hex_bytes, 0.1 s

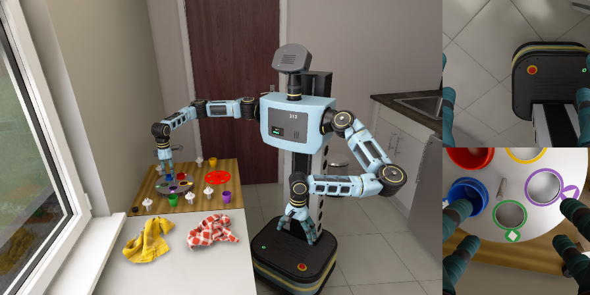R -315 665 1199, -1 100 0, 26 0 -97, 72, tips 19 -44 131, 19 44 131, -19 42 131, -19 -43 131. L 235 774 846, 0 100 0, -76 0 65, 112, tips 19 66 131, 19 -66 131, -19 -66 131, -19 66 131. Base. Camera 1493, -3 42 91, 100 8 0

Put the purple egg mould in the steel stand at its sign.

8959107E57F38147DC5B9800800800800800800800800800800800800800800800800800800000800800800800800800800800800800800800800800800
